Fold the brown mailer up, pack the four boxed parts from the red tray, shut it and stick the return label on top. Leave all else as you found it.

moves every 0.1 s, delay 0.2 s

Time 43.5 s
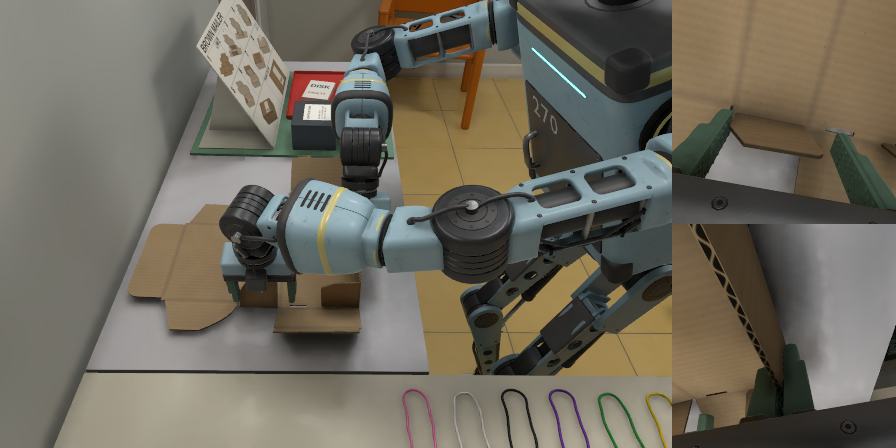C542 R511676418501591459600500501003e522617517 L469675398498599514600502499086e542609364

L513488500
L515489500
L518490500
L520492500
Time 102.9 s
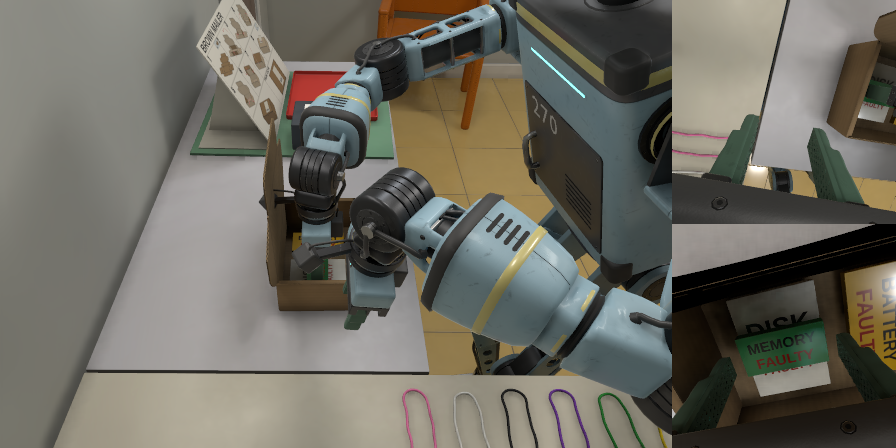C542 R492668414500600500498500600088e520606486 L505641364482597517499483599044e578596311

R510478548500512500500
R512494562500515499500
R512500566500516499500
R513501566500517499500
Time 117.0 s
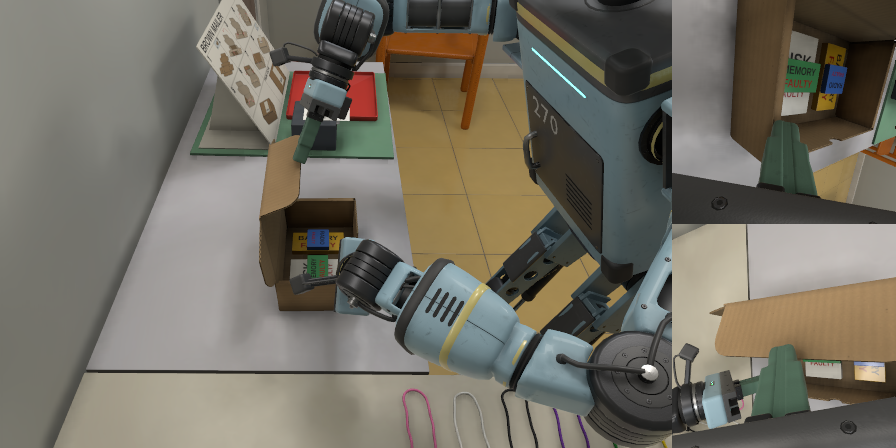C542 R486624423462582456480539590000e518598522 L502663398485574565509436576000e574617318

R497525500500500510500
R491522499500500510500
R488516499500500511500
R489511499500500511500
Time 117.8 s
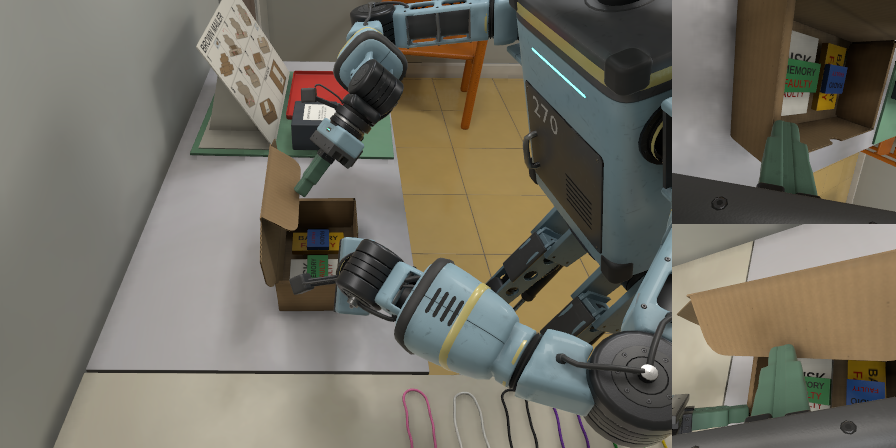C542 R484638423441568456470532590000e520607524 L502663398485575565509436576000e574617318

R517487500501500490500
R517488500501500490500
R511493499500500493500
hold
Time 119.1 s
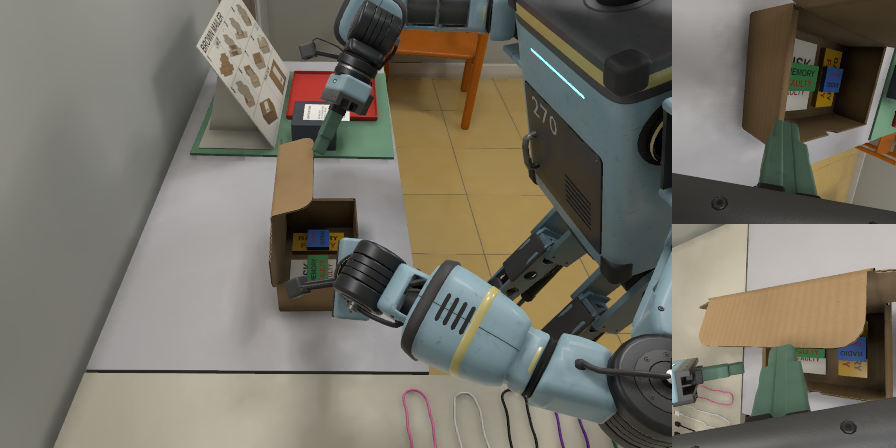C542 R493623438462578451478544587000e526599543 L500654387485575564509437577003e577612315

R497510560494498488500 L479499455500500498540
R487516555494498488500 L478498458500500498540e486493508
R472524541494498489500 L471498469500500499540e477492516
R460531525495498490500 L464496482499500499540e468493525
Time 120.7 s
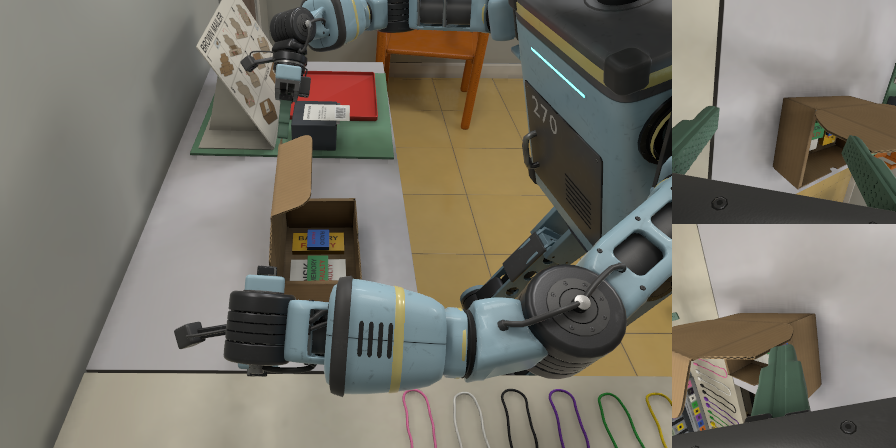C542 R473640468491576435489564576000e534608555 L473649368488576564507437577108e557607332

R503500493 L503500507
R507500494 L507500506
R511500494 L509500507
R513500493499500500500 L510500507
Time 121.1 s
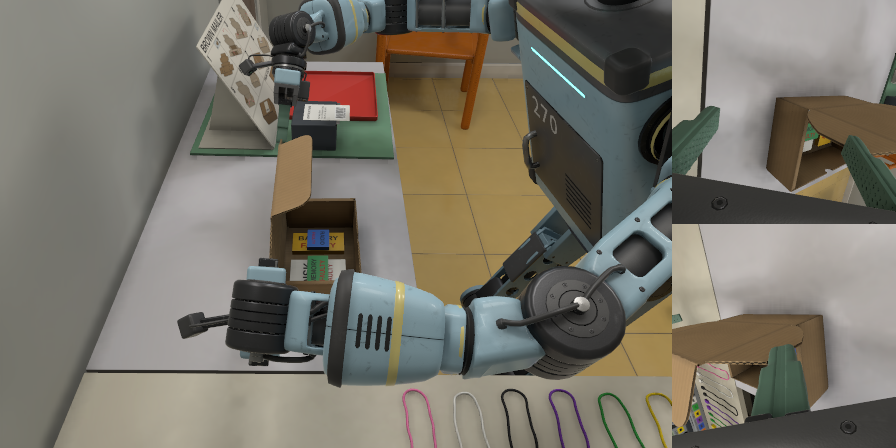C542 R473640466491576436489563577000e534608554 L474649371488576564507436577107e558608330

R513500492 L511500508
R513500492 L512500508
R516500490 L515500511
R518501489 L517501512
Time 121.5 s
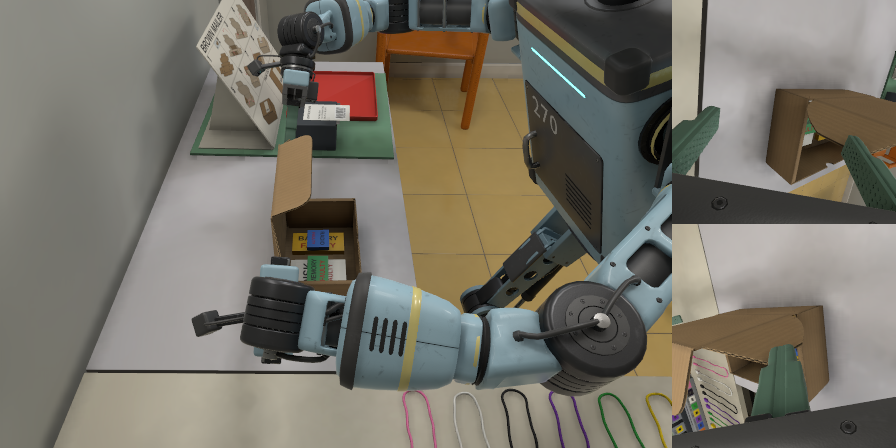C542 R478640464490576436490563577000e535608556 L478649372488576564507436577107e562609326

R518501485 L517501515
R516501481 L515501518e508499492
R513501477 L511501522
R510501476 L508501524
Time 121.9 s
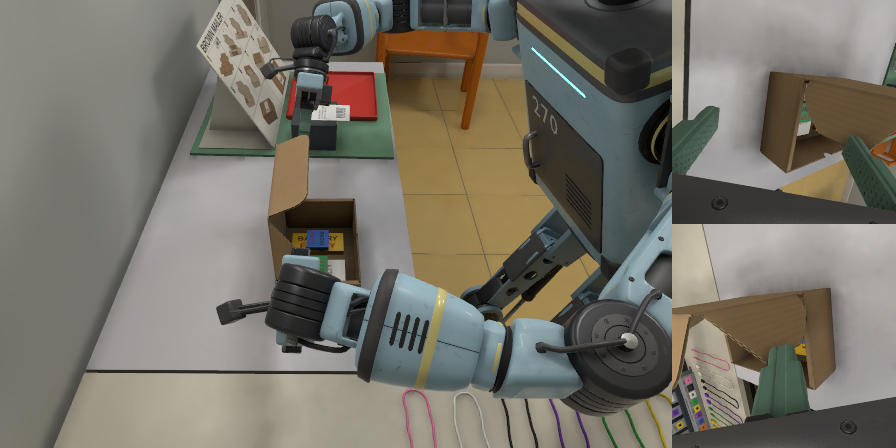C542 R485640460490576436489563577000e536608556 L485649378488576564507436576108e567610322

R505501476 L504501523
R501500478 L500501521
R497500480 L496500519
R495500483 L494500517
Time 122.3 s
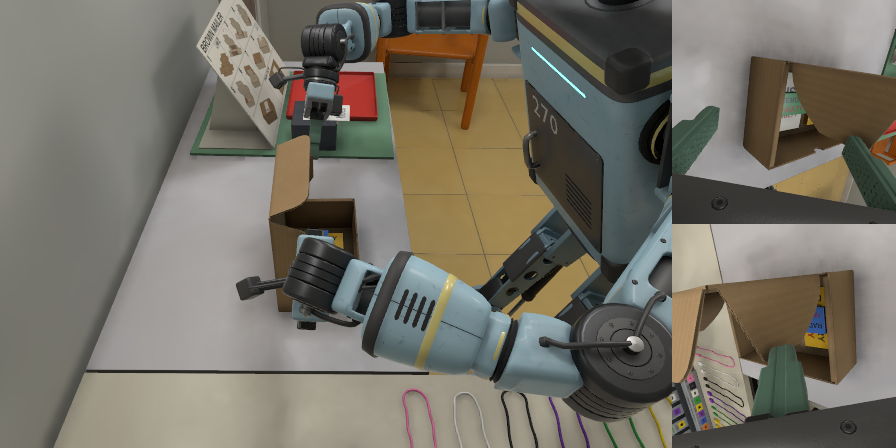C542 R489641450491576436489563577000e532609550 L488649387488576564507436576108e566610323

R496500490 L496500510
R499500498 L499501502
R503500510 L503501491
R504500520e510496518 L505500480
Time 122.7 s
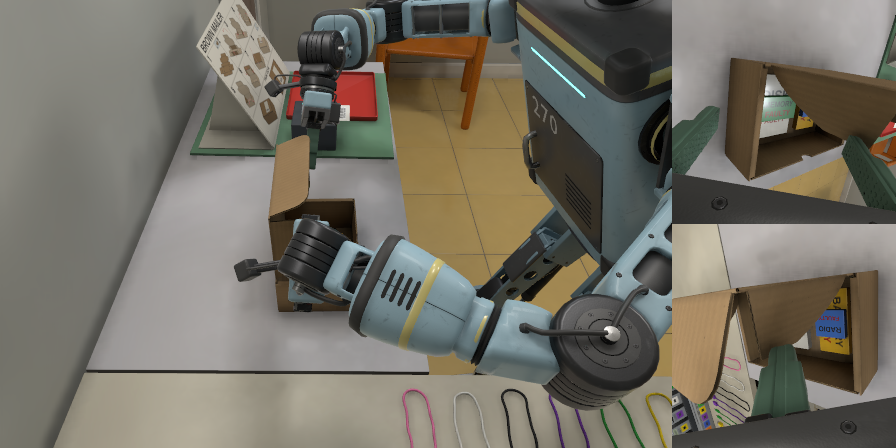C542 R487641444491576436489563577000e529610546 L487649393488576564507436576108e564611325

R498500531e513494523 L500500469
R492500535 L493498464499500500500
R490501529 L487488465498498499500
R493500517 L484477476496495497500e492480503
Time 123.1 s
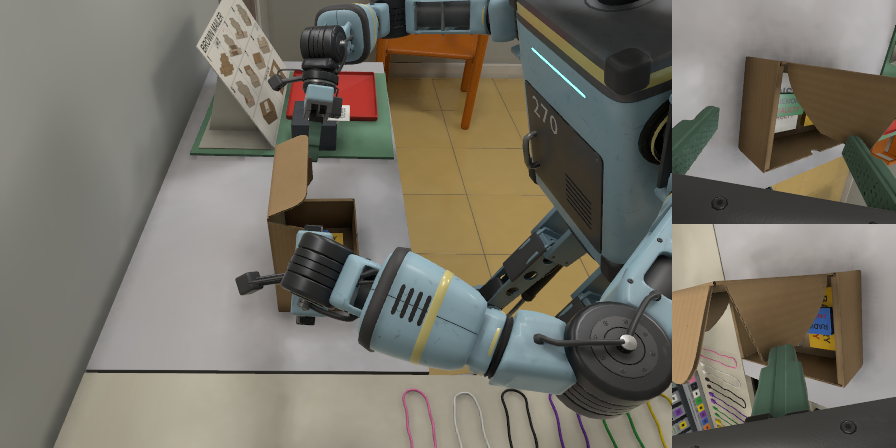C542 R487640454490576436489564576000e535608555 L487649383488576564507436576108e567610322

R494500511 L484472500492489493500
R494501510 L485471523489485491500
R493502509 L485473533488483490500
R492501505 L485474532488483490500
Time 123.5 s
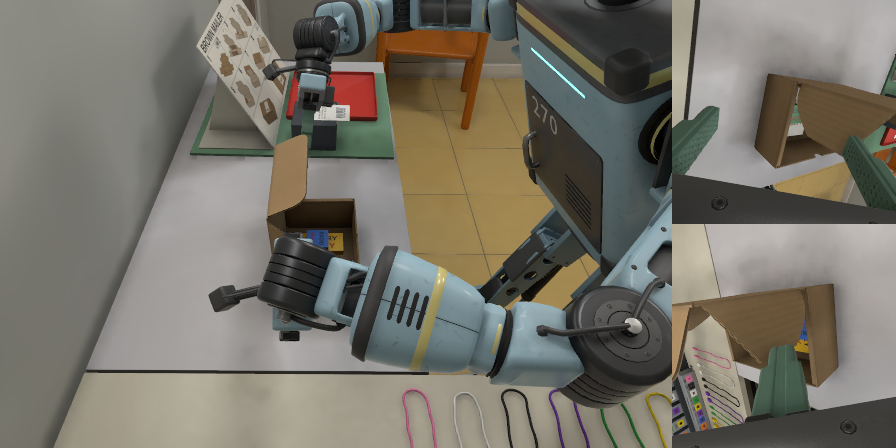C542 R484640461491576435489564576000e537608558 L481639377487582556494443582108e561601326

R491500499 L487479528488483490500
R491500494 L489485525488483490500
R491501491 L491489523488483490500
R492501492 L492495521489484490500
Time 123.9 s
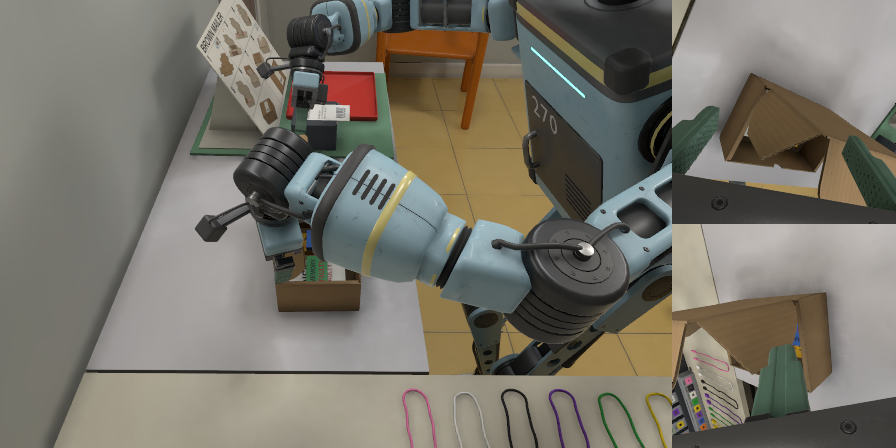C542 R481641462491576435489564576000e535608556 L475629391488592537465461585108e550590340

R496500495 L494515515492488493500e488495528
L497534508495494496500e495508514
R500500499 L499528502498498499500
hold
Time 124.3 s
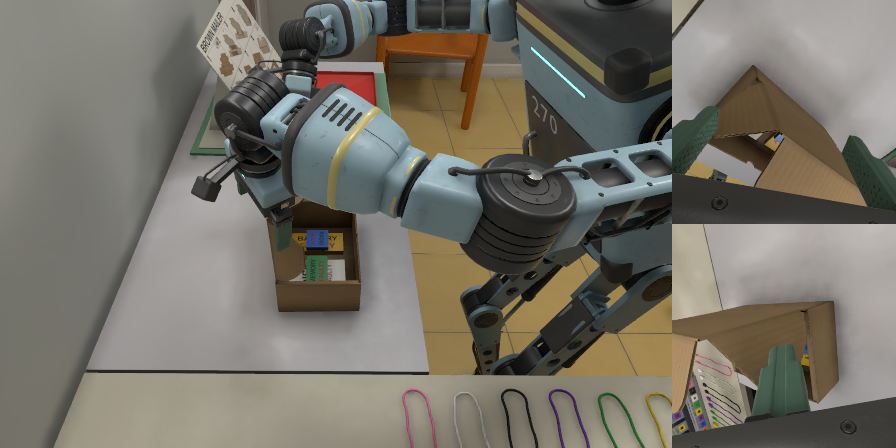C542 R478641460491576435489564576000e533608553 L472632398494597522444479580108e544588352

L500500500
L500500501500500500500
hold
hold
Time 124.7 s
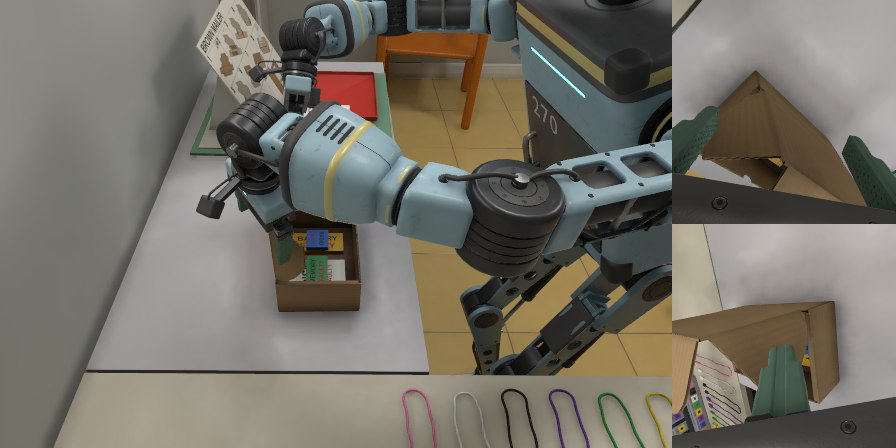C542 R478641460491576436489564576000e533608553 L472637399494598521443480580108e544589352

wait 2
R500499500 L501499500
hold
R500499500 L500499499
hold
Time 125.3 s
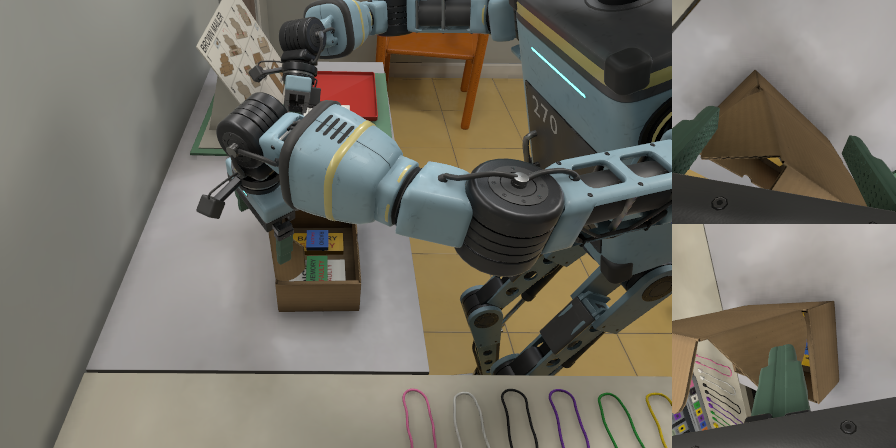C542 R478641460491576436489564576000e533608553 L472637399494598521443480580108e544589352

hold
hold
R504504493 L505500505
R507509486 L509500511
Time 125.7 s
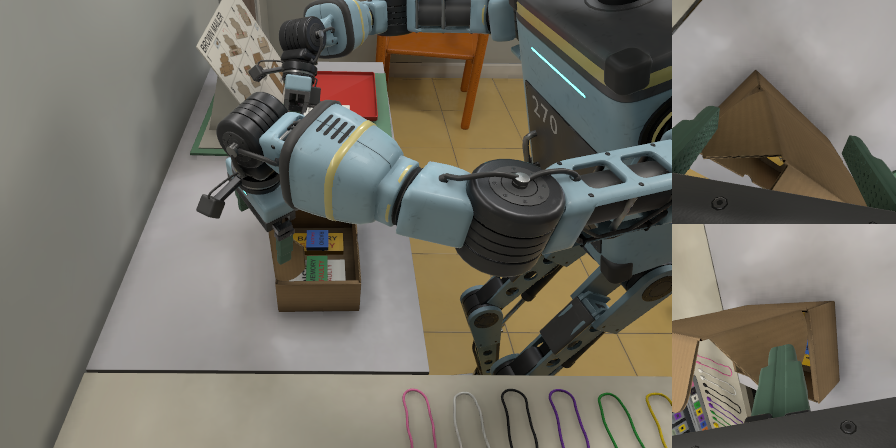C542 R478641460491576436489564576000e533608553 L472637398494598521443480580108e544589352

R509512483500499500500 L510500514
R508512484 L508499516
R506511483 L505499518
R504510482 L503500519
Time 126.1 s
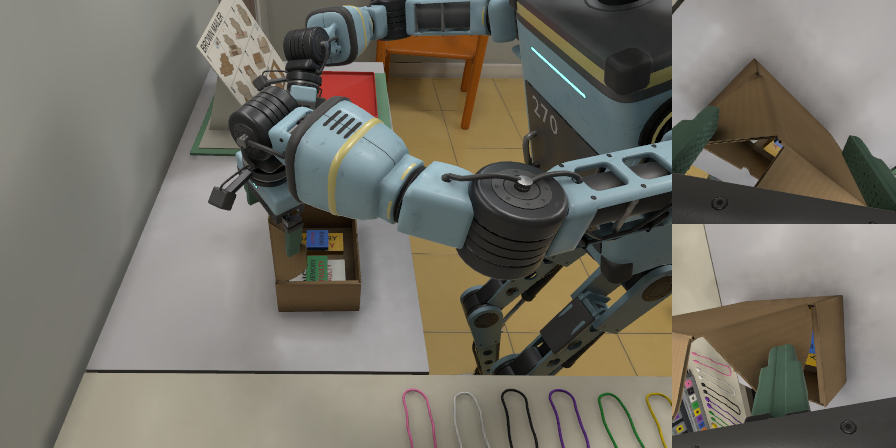C542 R481645453491576435489564576000e532611551 L475637404494598520443480580108e544589351

R504511489497500500500 L508504513500504501500
R506514496494499500500 L515508507500508502500
R506523499494499500500 L520509503501508502500
R506529499496499500500 L521509502502506501500
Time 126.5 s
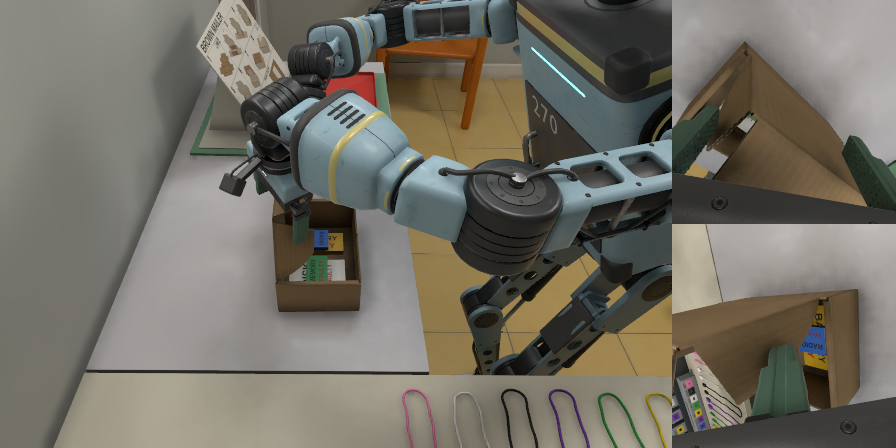C542 R484650449491573432488567573000e532614549 L479638410494598521448479583108e544590351

R506532499498500502500 L520513501503504500500e508507482
R507528500499500503500 L518517501504503500500e509509483
R506519500 L515520500505502500500e510514483
R502508500500500501500 L512522499506501500500e509516485
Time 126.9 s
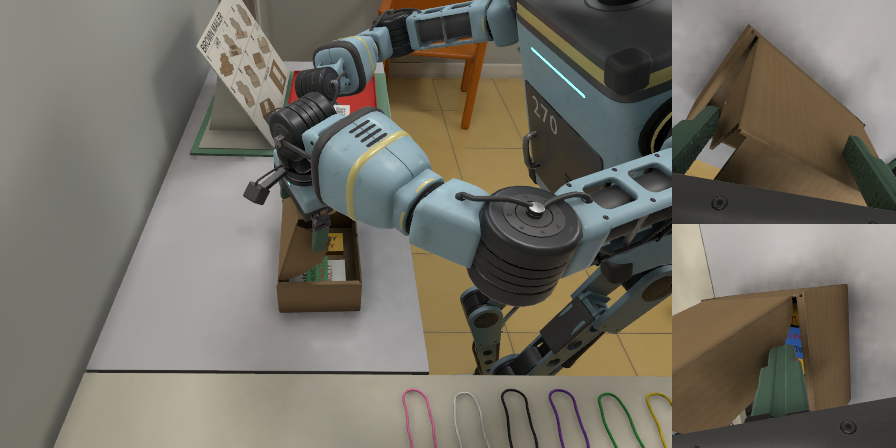C542 R486662448490570429486570570000e536621551 L488643410494597525455475585108e548593343

L509526497507501499500
L506526496507500499500
L506522494507498498500
L508519493507496498500
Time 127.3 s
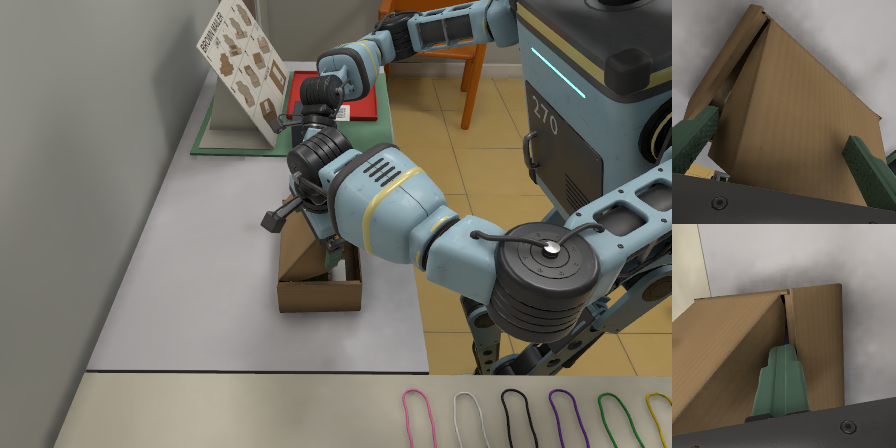C542 R486663448489569428485570570000e537621551 L492652410494593536455465582109e552601337

R501505500 L506517494
R503501502 L503514497501501499500
R510487510503501501500 L501510499
R518471518506502503500e507477521
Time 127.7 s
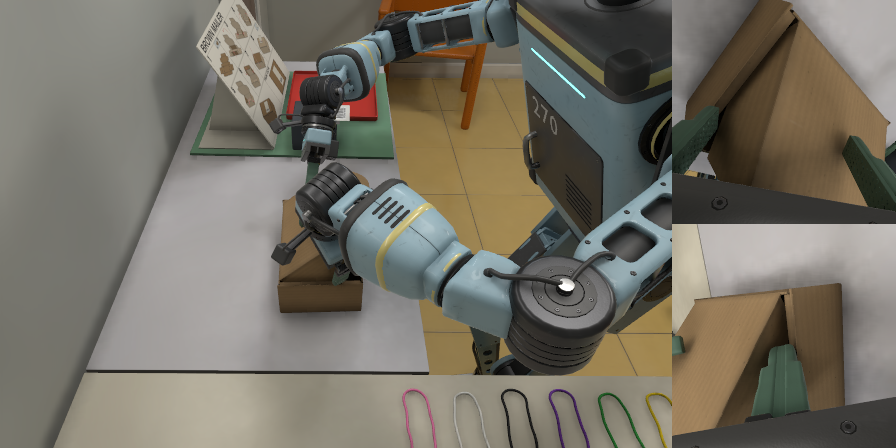C542 R487663449489569429486570570000e537621551 L494658408493590543452459578109e556606333

R528464516509503506500e506472521
R537468509513504508500
R541472505515505508500
R539471502515506509500
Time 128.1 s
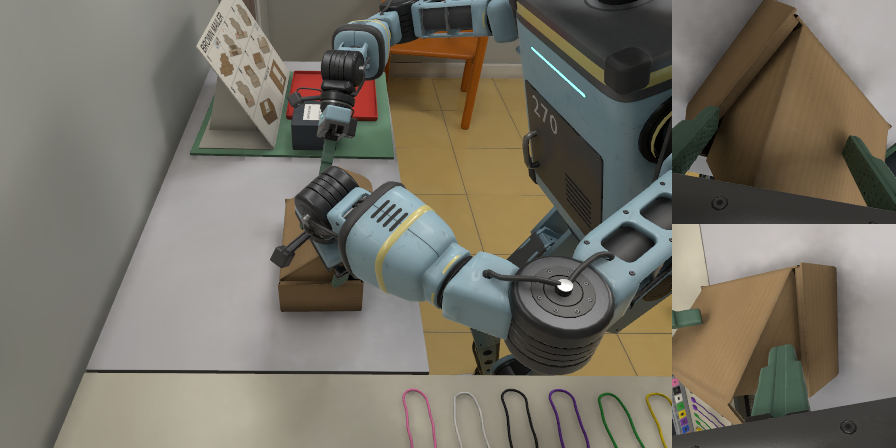C542 R499650455481577439484559579000e539612559 L494658408494590543453459578108e556606333

R531478489516506509500
R522486474516506509500
R512493460515506509500
R504499452514505508500
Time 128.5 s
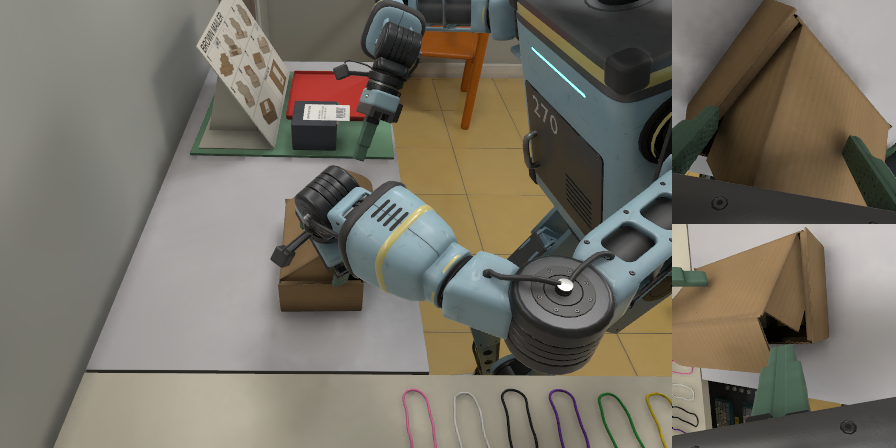C542 R512641451465585460485537592000e530607549 L494658408494590543453460578108e556606333

R499506450513504507500
R496510455511504507500
R497508473506502504500
R499503491
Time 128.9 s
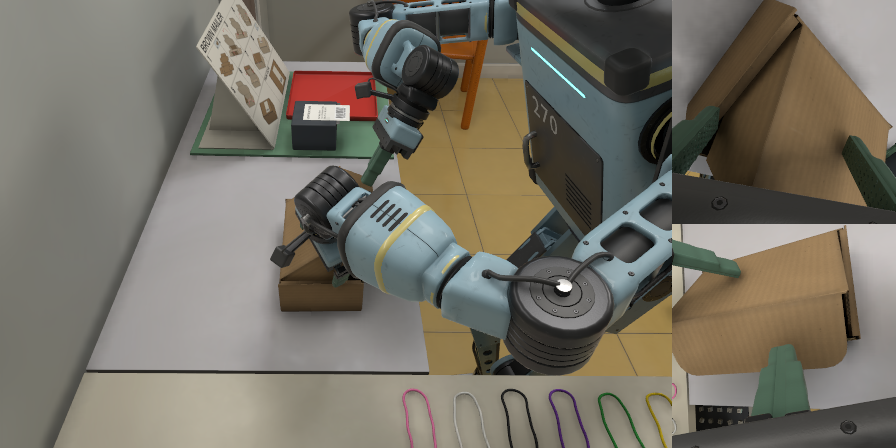C542 R513643430452586480488517598000e518605516 L494658408494590543453460578108e555606333

R500500500500500500500
hold
hold
R505511501
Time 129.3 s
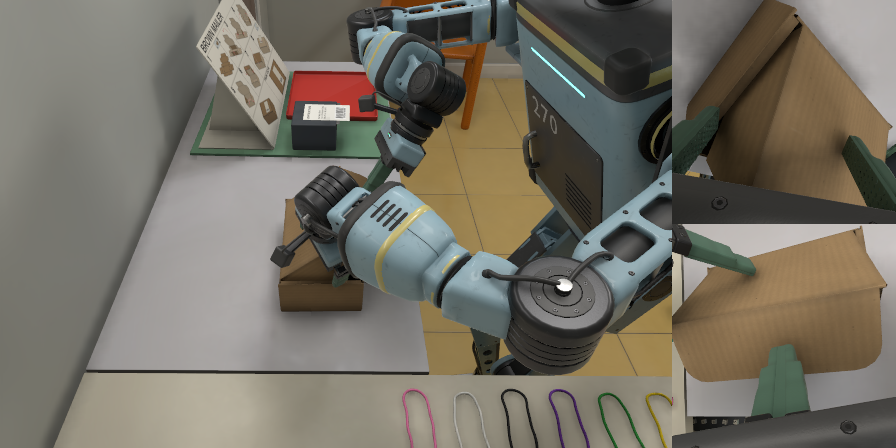C542 R513643428451585482489515598000e518605512 L494658408494590543453460578108e556606333

R509521503
R503522502
R493518500
R486515500
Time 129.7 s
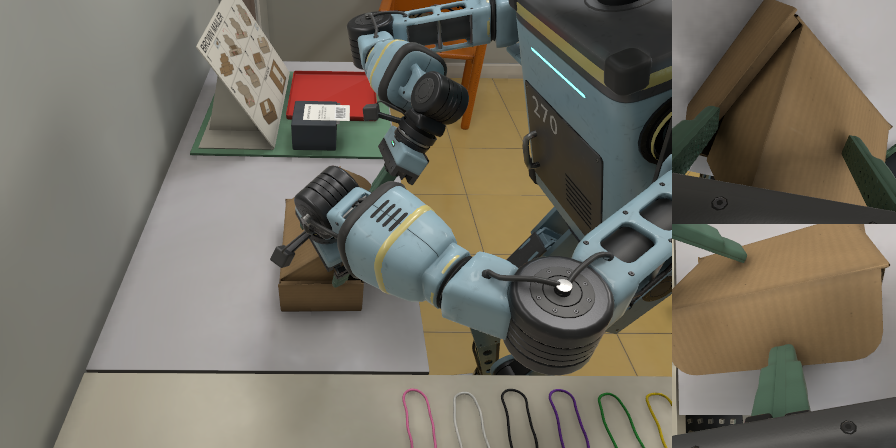C542 R515650429451585481489515598000e519609513 L494658408494590543453460578108e555606333

R484513500 L501505499499500500500
R491516500 L502506501495503502500
R499520500 L503508502491506502500
R502518500 L503509502490506502500
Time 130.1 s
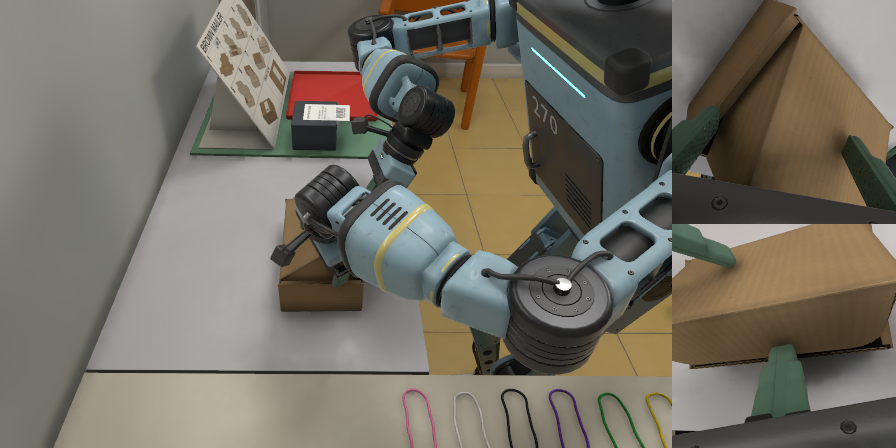C542 R510656429452585481489515598000e520611514 L494658408494591540454462580108e555605334

R501512500 L503508502492505501500
R502508500 L502507502493505501500
R503505500 L502507502494504501500
hold
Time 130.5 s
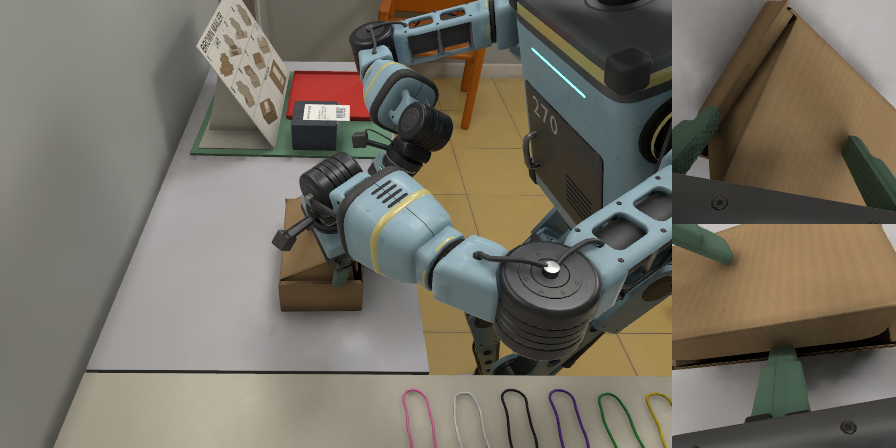C542 R511662429451585482489515598000e520615514 L495660409494595529461471588108e552603337

hold
hold
R504488514502500494532 L501507501496503500500
R508476530504501488500 L502508502492504500500
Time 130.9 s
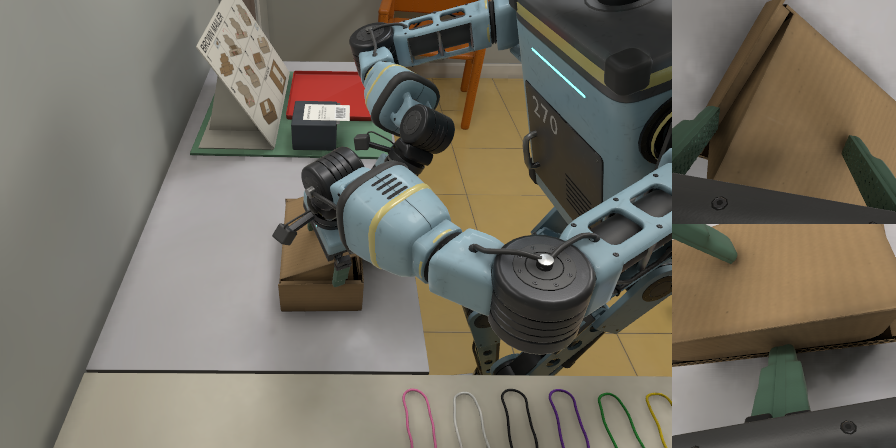C542 R512663429451585481489515598000e521615514 L496660409494596527463473589108e552603338

R505472539505502486500 L502510503489505500500
R500474541505501486500 L502510502488505500500e490493516
R495477543503500488500 L502510502488504500500e490492517
R491481545501500491500 L501511501487503500500
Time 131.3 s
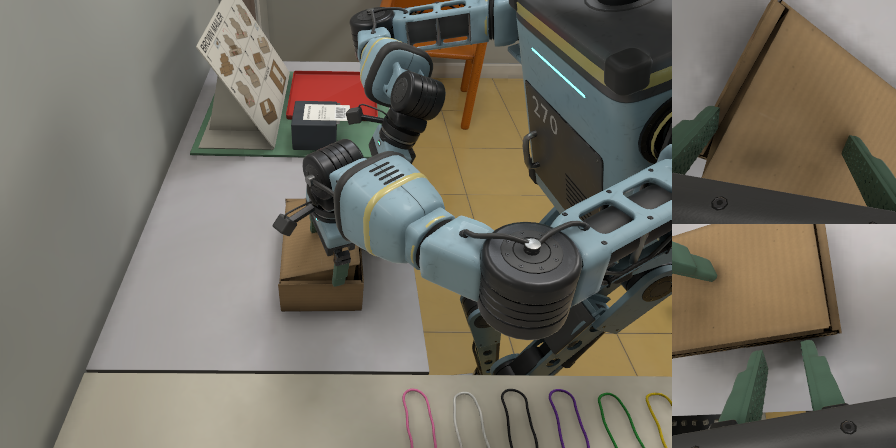C542 R513652443468594488493510599032e521607526 L496662410495599513468486594108e548600343

R488485546499501493500 L501510501488502500500
R486489546498500495500 L501509501490501500500
R485492545498500496500 L500508500493501499500
R485492545497500497500 L501504499496500499500
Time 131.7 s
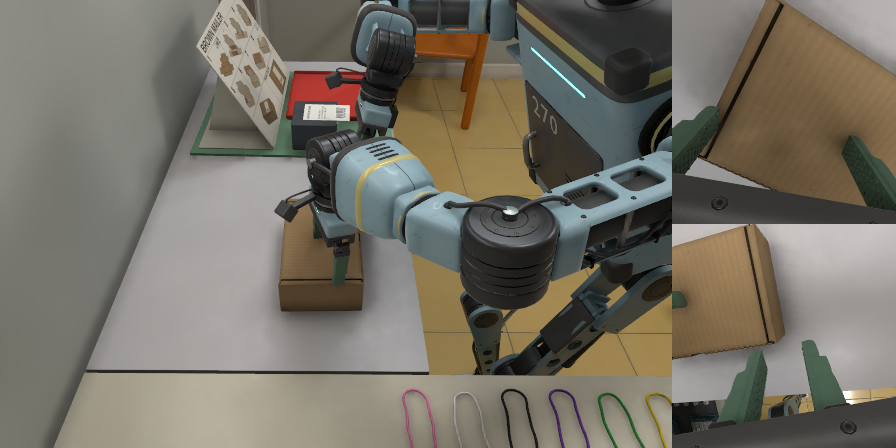C542 R508645463478597487494512599032e528602546 L497664411494600496471502596108e545598350

R484492546497500497500 L502488494498501500500
R485492543498500497500 L504470486500503501500
R491494526499500498500 L506464472504505503500
L510472460507507504500e526486452
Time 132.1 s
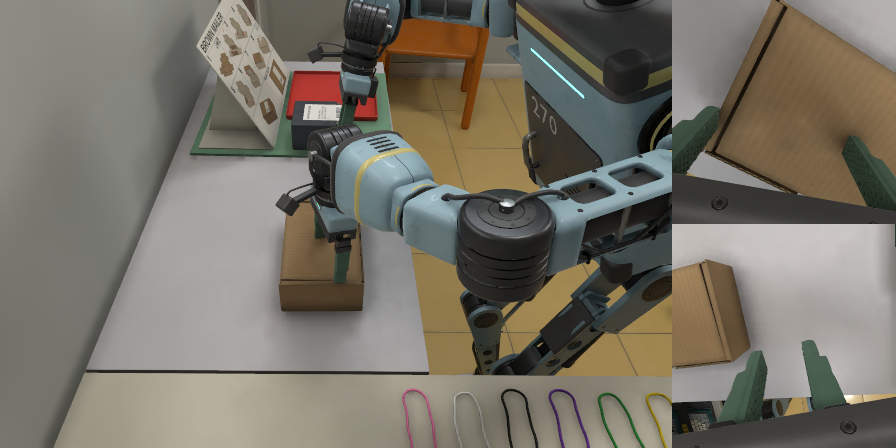C542 R502641482483597483494517598032e539600563 L497658408493600494473504596108e545595348

R500501499 L510478455508508505500e533490449
L509479457508507505500e535494454
R500501500500500500500 L507487475505504502500
L503496492
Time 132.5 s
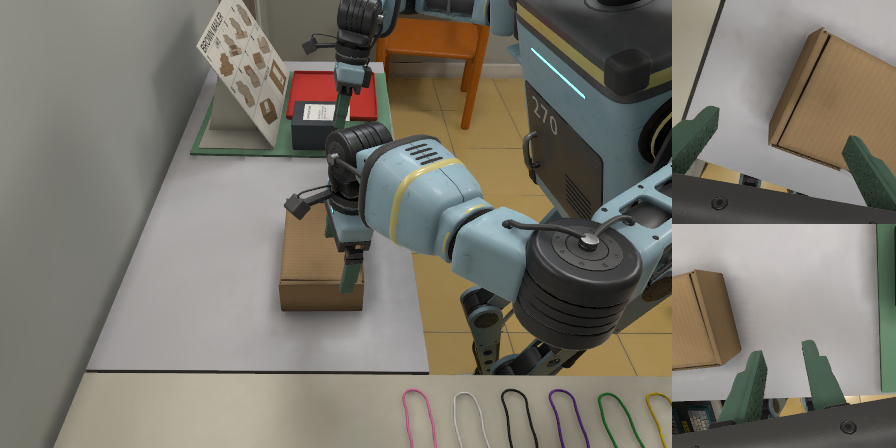C542 R501641484483597482494517598032e541599564 L502647390486599507483491598108e559590327

hold
L499501500500500500500
R500500500
B499500500
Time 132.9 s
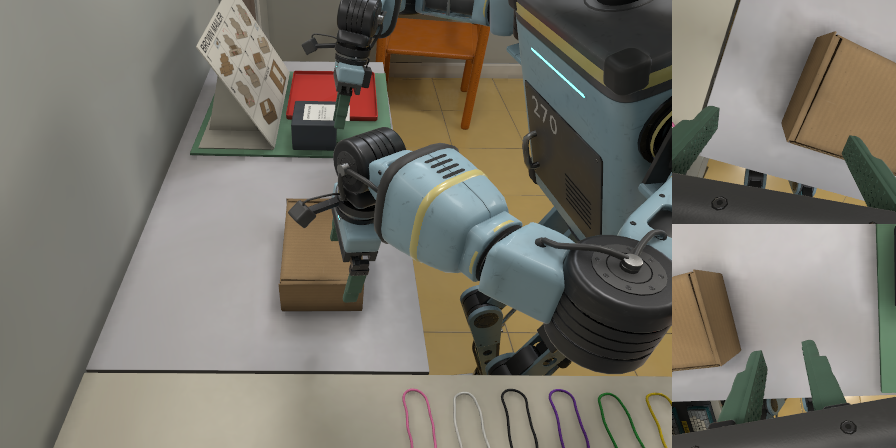C542 R501641484483597482494517598032e541600564 L502646388486599509485489598108e561590325

B490502500
B475505500
B462507500
B458508500
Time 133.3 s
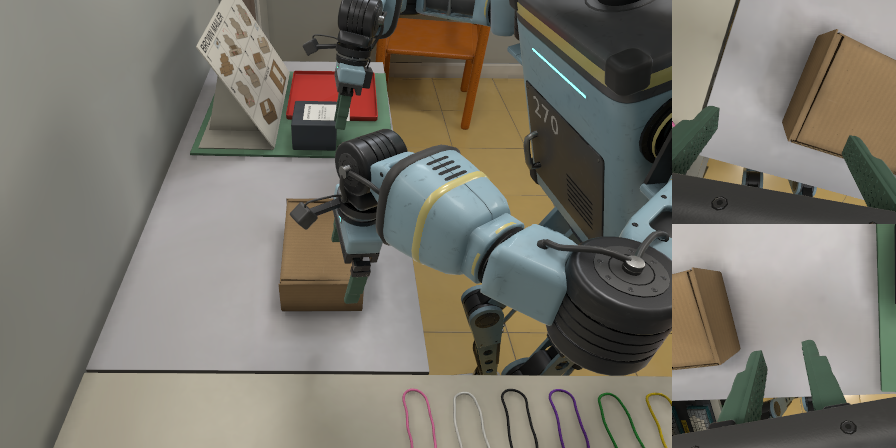C542 R504642484484597482494517598032e545600564 L506647388487599509485489598108e566590324

B463507500
B478505500
hold
hold
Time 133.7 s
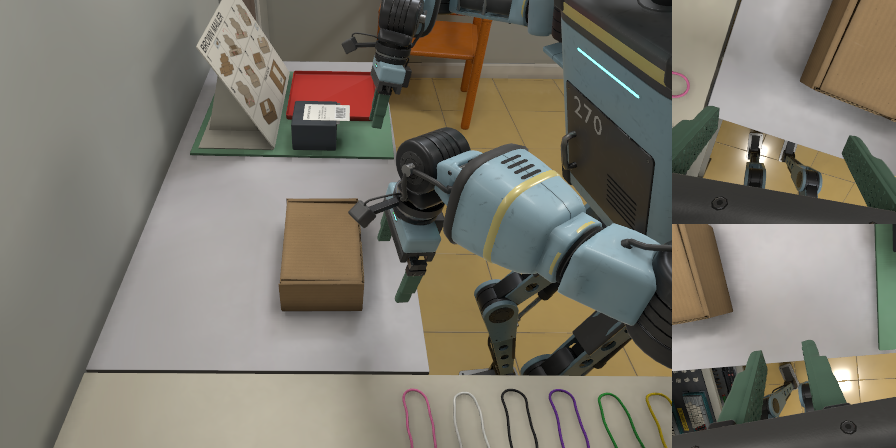C542 R523640484483597482494517598032e561600564 L524645388485599509485489598108e581590324

hold
L501500501
hold
hold
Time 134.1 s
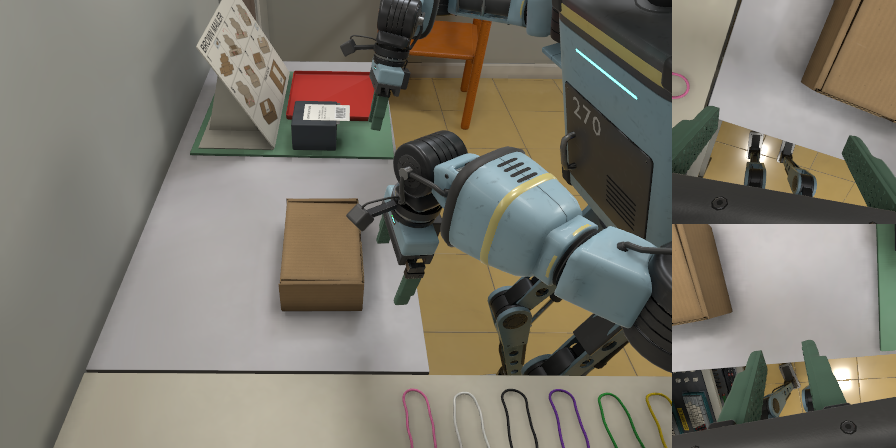C542 R520641484484597482494517598032e560600564 L522646388486599509485489598108e580590324

hold
hold
hold
hold
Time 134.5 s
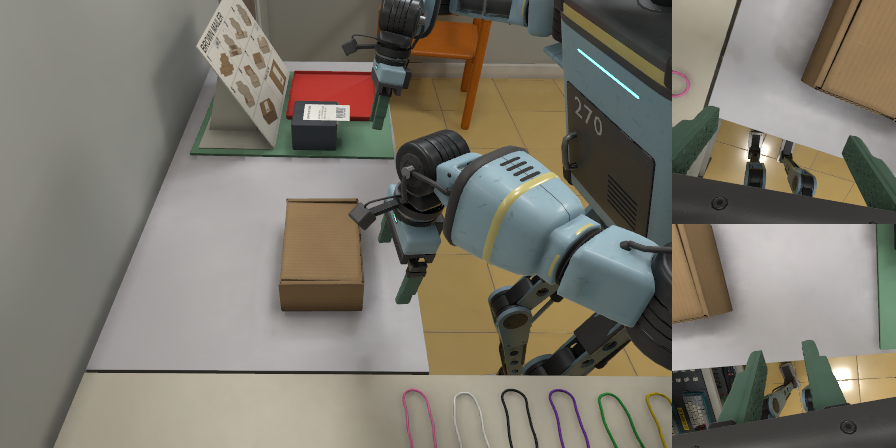C542 R521641484483597482494517598032e560600564 L522646388486599509485489598108e581590324

R500500512494507496500
R500500523488515491500
R501499528485518490500
R500499528485518491500
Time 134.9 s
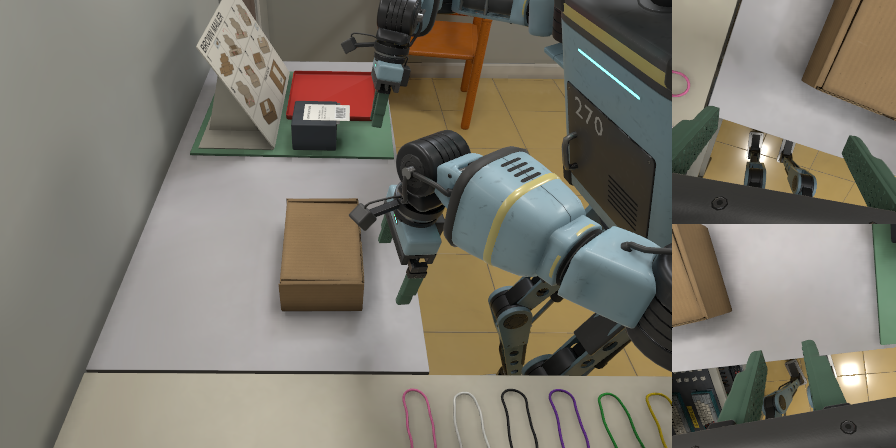C542 R521641488487596476506525597032e565600569 L522646388486599509485489598108e581590324

R499499527484517491500
R499499526484517492500
R499498527484518493500
R499498528483518494500
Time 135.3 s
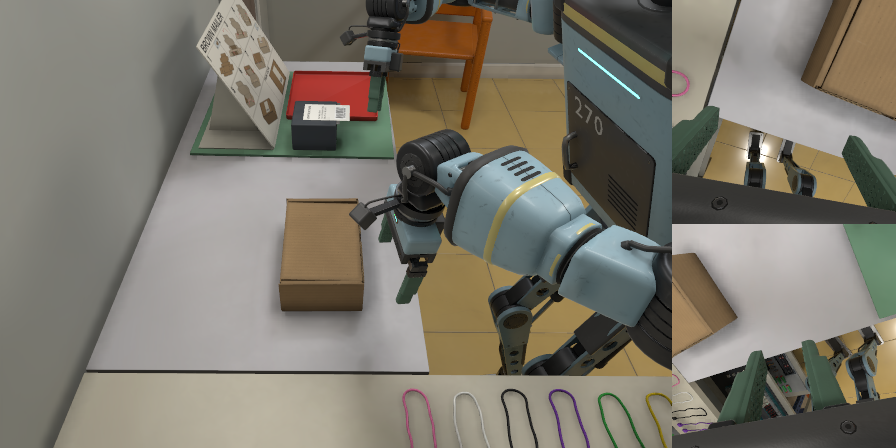C542 R521640500491590456535544583032e580598579 L522646388486599509485489598108e581590324

R498498527483517495500
R497498527483517496500
R497498527483517497500
R497499528483517498500
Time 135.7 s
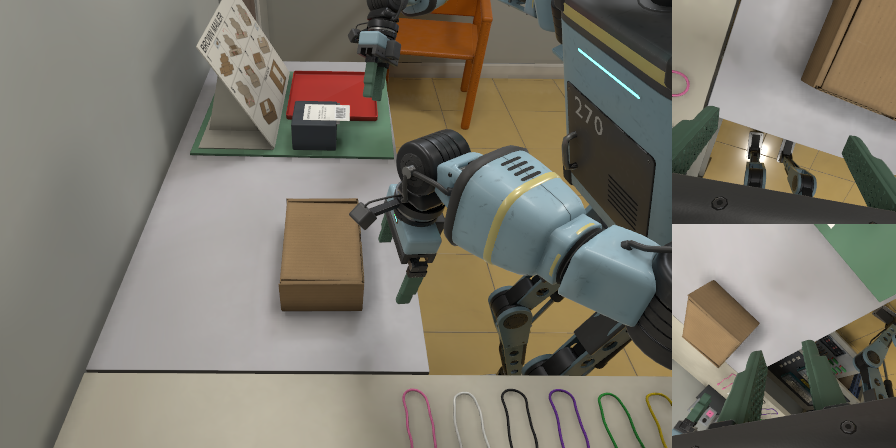C542 R520639512484577438558558557032e595593585 L522646388486599509485489598108e581590324

R497501528483517499500
R496505529482518500500
R494512529482518501500
R491521528484516501500
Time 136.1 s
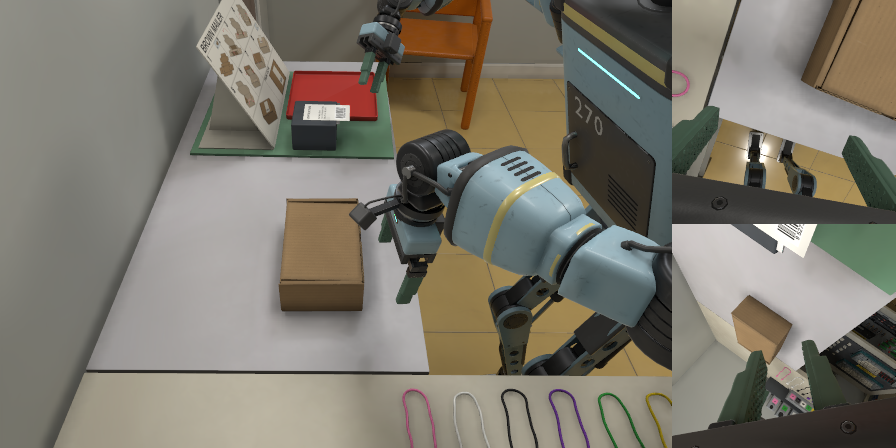C542 R518640524467559426570568523032e607587588 L522646388486599509485489598108e581590324

R485536519489511501500
R480546509495506501500
R485533502
R494512500500500500500
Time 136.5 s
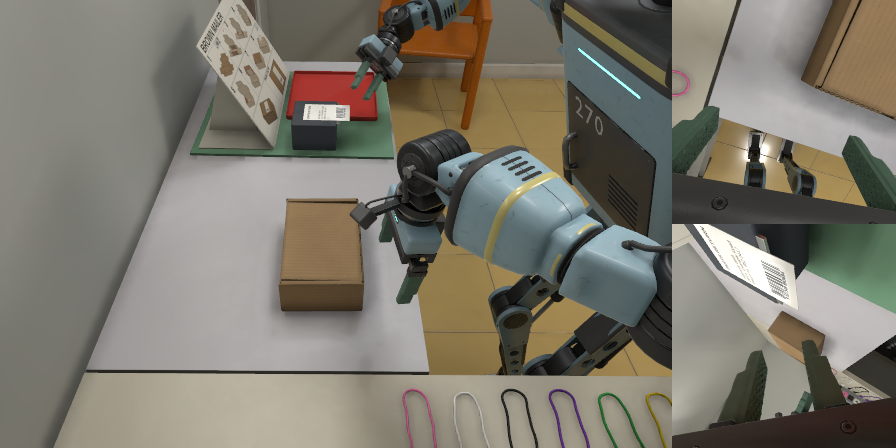C542 R512654533453546425571571499032e604591588 L522646388486599509485489598108e581590324

hold
hold
R501500499
hold
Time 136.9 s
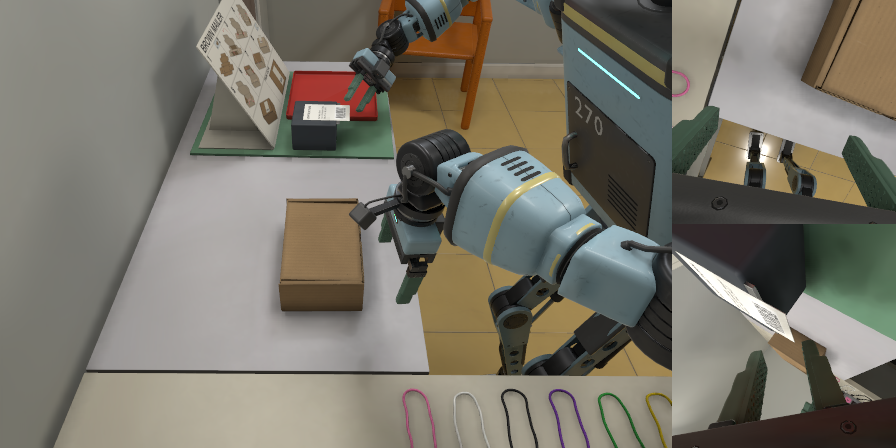C542 R510657533453546425571571499032e602593587 L522646388486599509485489598108e581590324

R498502500
R495504501500501500500
R492508501
R488512501
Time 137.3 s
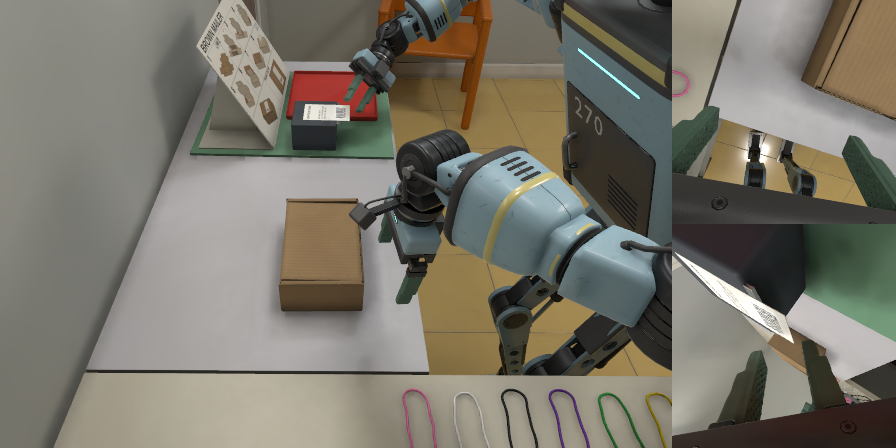C542 R510658533453546425571571498032e601593587 L522646388486599509485489598108e581590324

R489508500
R492497500
R495490501
R497490500
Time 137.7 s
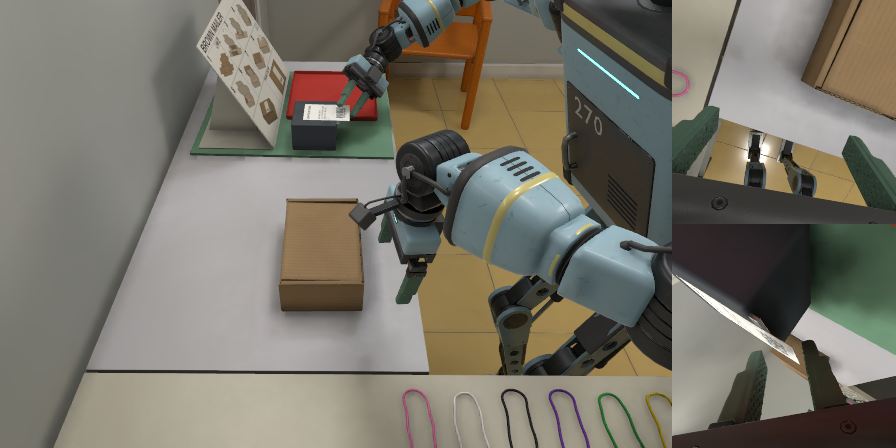C542 R505660533452546425571571498032e597596586 L522646388486599509485489598108e581590324

R498493500
hold
R499499500
hold
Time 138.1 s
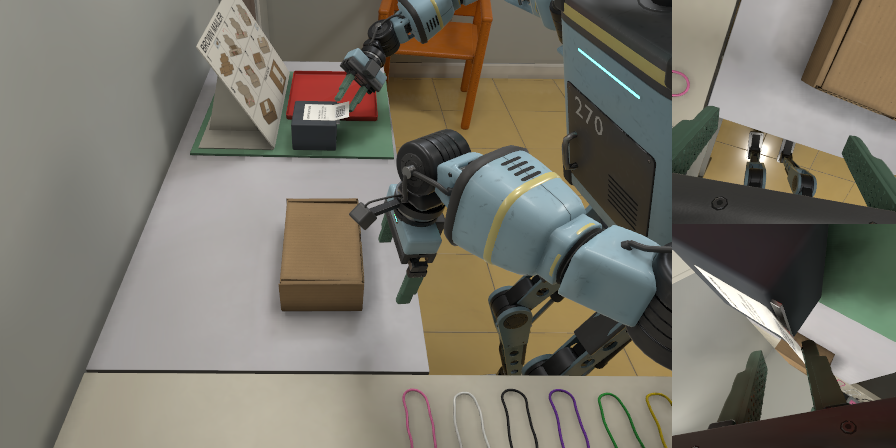C542 R504657533452546425571571498032e598595586 L522646388486599509485489598108e581590324

hold
R499501500500500500468
hold
hold
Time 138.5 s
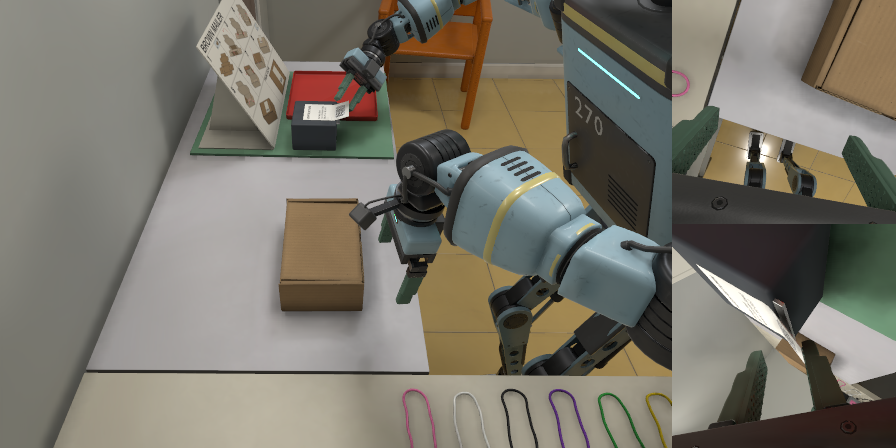C542 R504657533452546425571571498029e597595586 L522646388486599509485489598108e581590324

hold
hold
R501500500
R500497500
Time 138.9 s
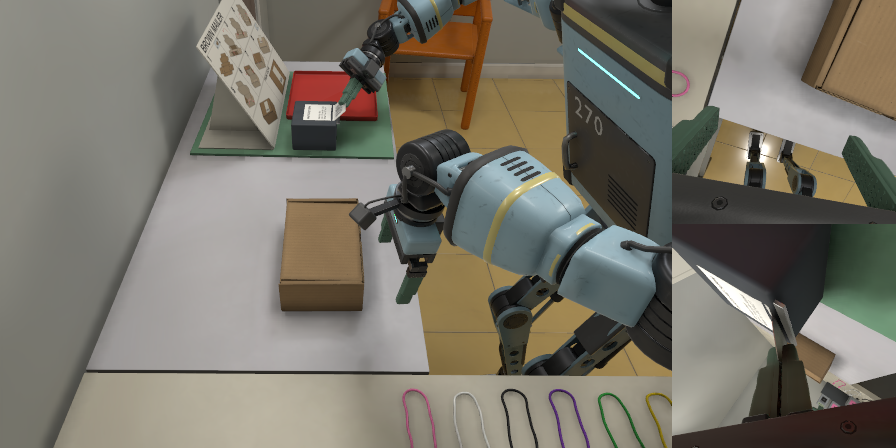C542 R504657533452546425571571498000e597595586 L522646388486599509485489598108e581590324

R499491500
R496485500
R492482500
R489479500
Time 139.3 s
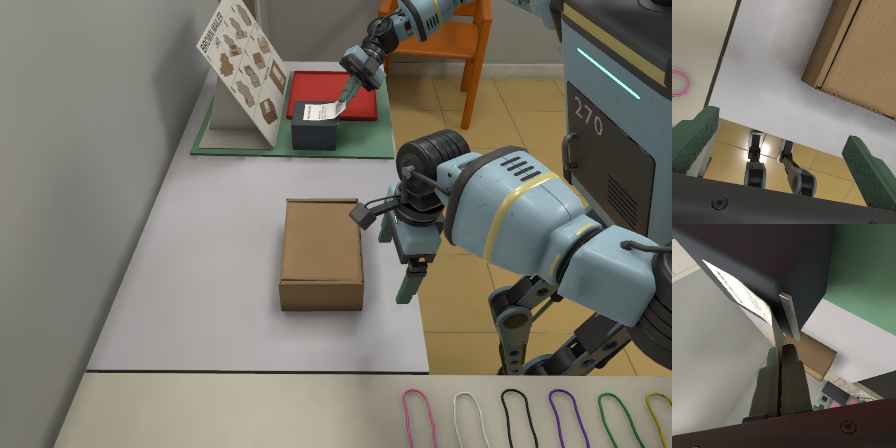C542 R504654533453546425571571498000e598595586 L522646388486599509485489598108e581590324

R489476500
R491471496
R493465488
R495468475
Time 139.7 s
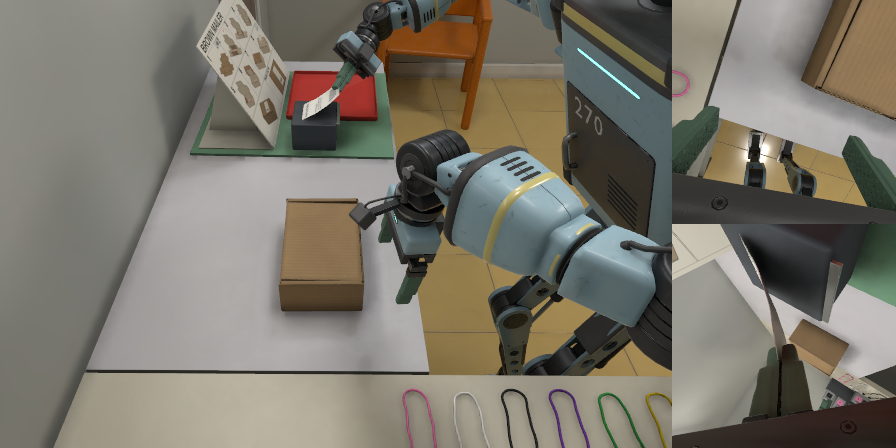C542 R499643533453546425571571498000e598594586 L522646388486599509485489598108e581590324

R497481460
R499492450499499501500
R499496447
R499498448e479504493
